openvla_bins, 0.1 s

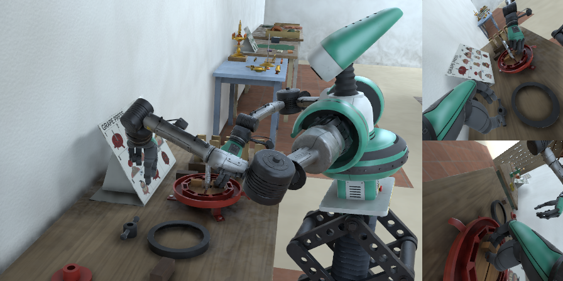R 29 138 1534, -46 83 33, -16 28 -95, 11, tips 15 32 124, 24 58 125, 6 58 125, -10 42 56, -22 42 51. L -164 93 1226, -4 95 32, 1 32 -95, 33, tips 16 -23 124, 23 -71 125, 7 -70 126, -10 -41 66, -21 -39 60. Base. Camera 697, 4 -95 -32

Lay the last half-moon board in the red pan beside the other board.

128 129 128 128 128 128 0 128 128 128 128 128 128 128 128 128 128 128 128 128 128 128 128 128 128 128 128 128 88 128 128 128 128 128 128 128 128 128 128 128 128 128 128 128 128 128 128
